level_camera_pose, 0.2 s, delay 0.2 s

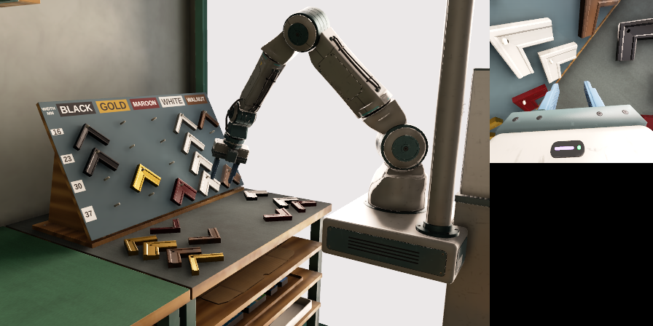R -71 351 1477, -29 94 19, 95 26 19, 49. Camera 449, 0 20 98, 100 -1 0
R482588619471594519595526519049

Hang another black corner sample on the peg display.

R502595639496600504599504515049
